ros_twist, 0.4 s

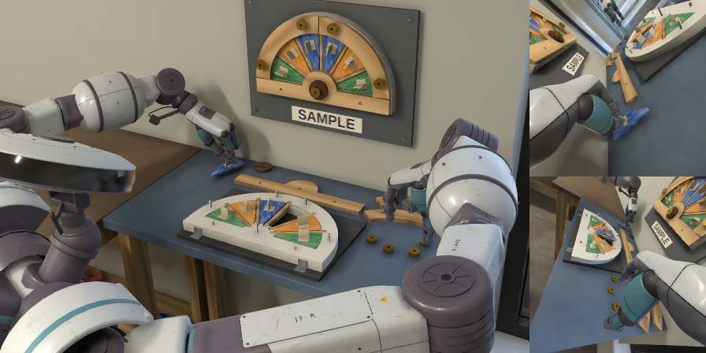R 846 -89 950, 0 1 -100, 5 100 1, 60, tips 21 3 154, 21 113 155, 9 54 93. L 810 543 882, 30 -3 -95, -41 90 -16, 0, tips 21 -51 152, 25 -67 155, 9 -54 85. Camera -110 -924 1755, 51 72 -48, 80 -60 -5

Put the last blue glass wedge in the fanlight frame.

right_twist: {linear: {x: 0.000, y: 0.000, z: 0.000}, angular: {x: 0.00, y: 0.00, z: 0.00}}
right_gripper: {position: 0.060}
right_thumb: {thumb_x: 0.000, thumb_y: 0.000, thumb_z: 0.000}
right_index: {index_x: 0.000, index_y: 0.000, index_z: 0.000}
right_middle: {middle_x: 0.000, middle_y: 0.000, middle_z: 0.000}
left_twist: {linear: {x: -0.020, y: -0.119, z: 0.134}, angular: {x: -0.01, y: 0.01, z: -0.05}}
left_gripper: {position: 0.000}
left_thumb: {thumb_x: 0.000, thumb_y: 0.000, thumb_z: 0.000}
left_index: {index_x: 0.000, index_y: 0.000, index_z: 0.000}
left_middle: {middle_x: 0.000, middle_y: 0.000, middle_z: -0.008}
